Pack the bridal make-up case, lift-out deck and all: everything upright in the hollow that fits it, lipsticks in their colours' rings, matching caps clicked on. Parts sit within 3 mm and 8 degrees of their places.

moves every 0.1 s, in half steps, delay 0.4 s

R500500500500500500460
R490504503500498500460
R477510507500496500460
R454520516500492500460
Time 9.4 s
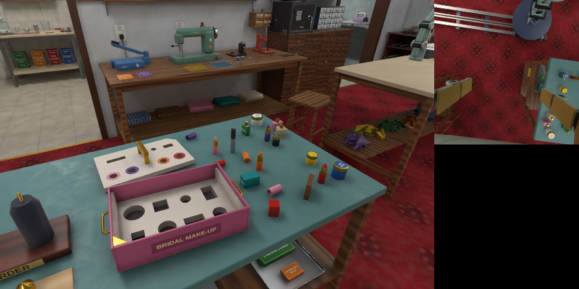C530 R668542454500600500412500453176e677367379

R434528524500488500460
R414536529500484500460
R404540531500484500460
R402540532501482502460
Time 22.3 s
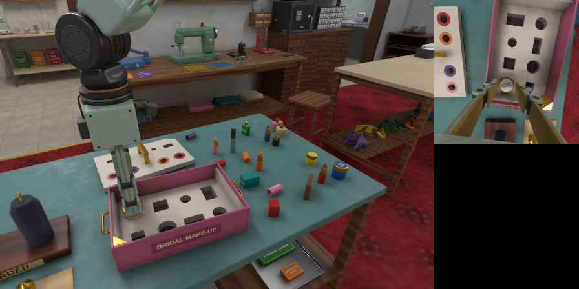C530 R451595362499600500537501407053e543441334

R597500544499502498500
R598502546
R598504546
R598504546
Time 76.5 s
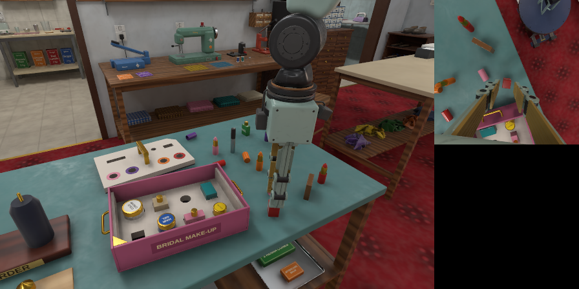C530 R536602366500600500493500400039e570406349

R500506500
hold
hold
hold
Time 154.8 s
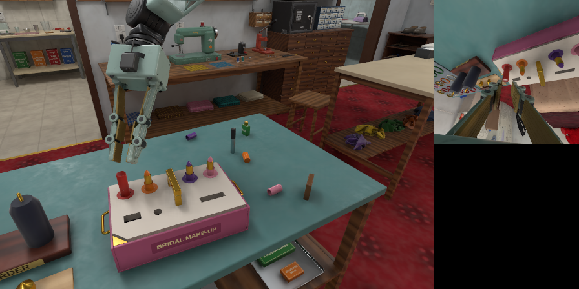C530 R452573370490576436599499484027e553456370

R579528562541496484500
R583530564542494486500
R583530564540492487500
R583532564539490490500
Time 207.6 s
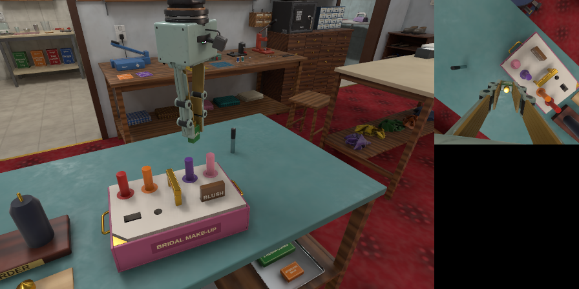C530 R483571390500600501446501416030e566412350

R446496408498536501500
R448506407498534501500
R451520408499534503500
R456542419497530504500
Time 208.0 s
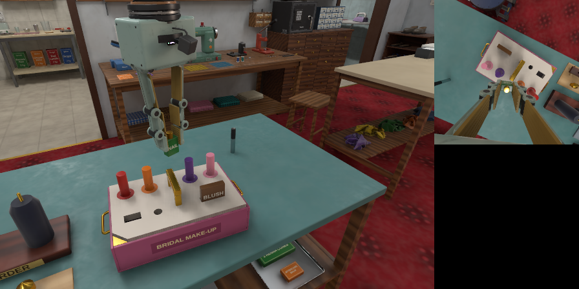C530 R471568370501600501425501434030e560413337

R463560433497524504500
R475564459497516504500
R487560478499510503500
R496546491
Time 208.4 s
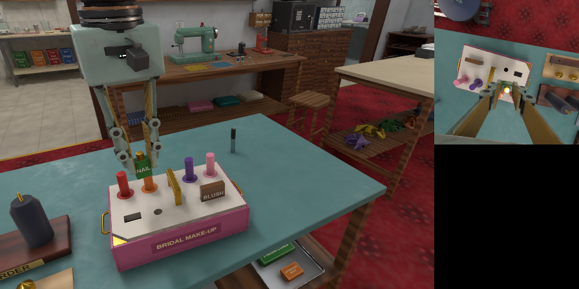C530 R460574349501600501410501457030e553419326

R499530498
R501512502
R501504502
hold
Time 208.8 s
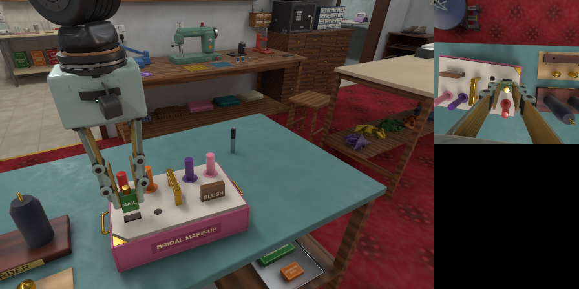C530 R457585344501600500407501463030e547427323

hold
R500504500
R501508502498500501500
R501510502
R501510502
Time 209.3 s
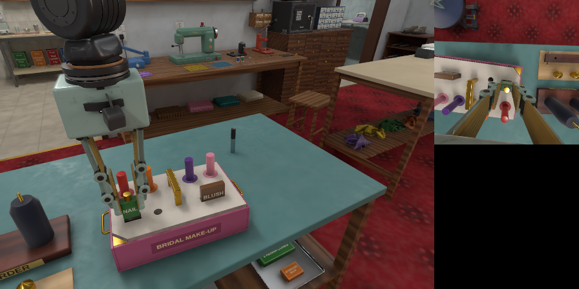C530 R457586344500600500407500463030e547428324

R500512500
R500512500
R500510500
R500510500
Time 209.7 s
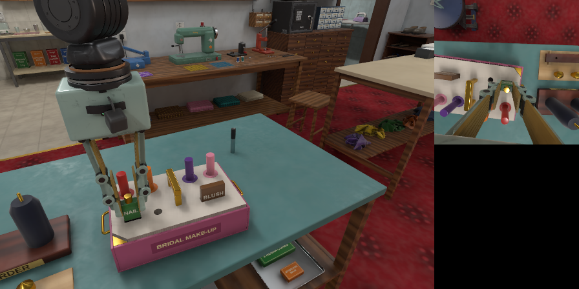C530 R457589344500600499407499463030e546429324

R500512500
R500510500
R500506500
hold
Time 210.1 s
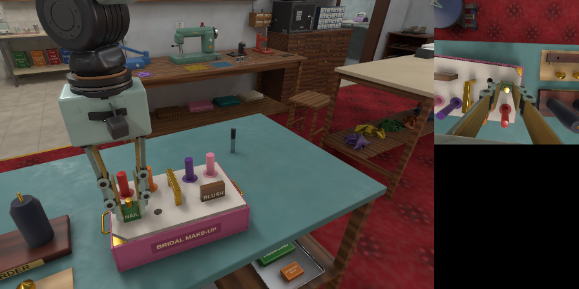C530 R457591344500600499407500463030e546431324

hold
R500500500500500500510
R500500500500500500509
hold
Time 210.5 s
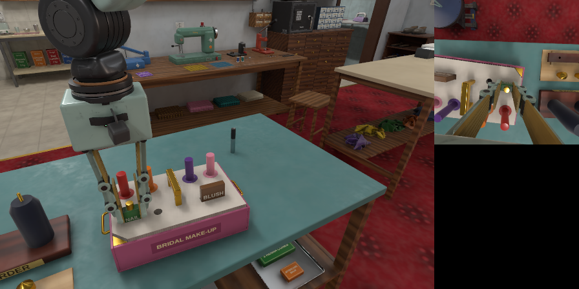C530 R457592344500600499407499463030e545432325

hold
hold
hold
R500486500
R500468500
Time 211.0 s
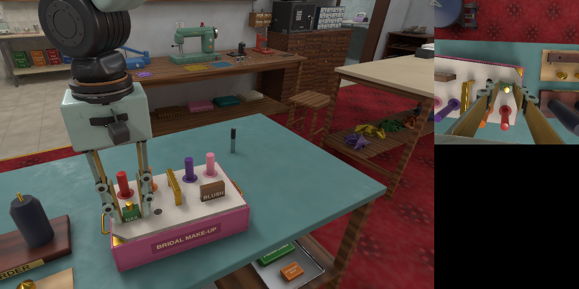C530 R457592344500600499407499463040e545432325

R504444505
R510432515
R524436540499502498500
R539450566499504498500
R549472583499504498500
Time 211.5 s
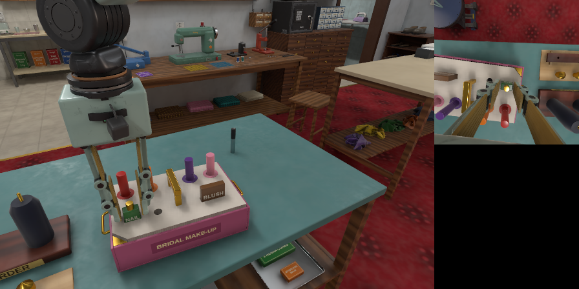C530 R457588344499600499407499463040e547427324

R554484592499504498500
R555494594499504498500
R555500594501504497500
R556504591501504497500
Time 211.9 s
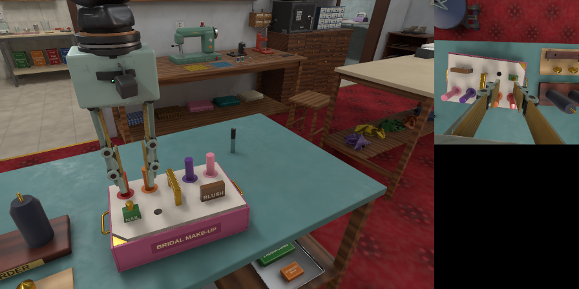C530 R465575357499600499407499465040e555418331

R556506591501504497500
R556506593502506499500
R556506593502506499500
R554506592502504499500
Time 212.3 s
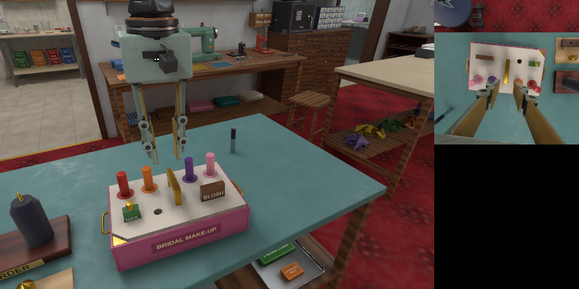C530 R475574375499600499406499467040e561414343

R554506592504504498500
R556506591504504498500
R556506591502504499500
R556508593501504497500
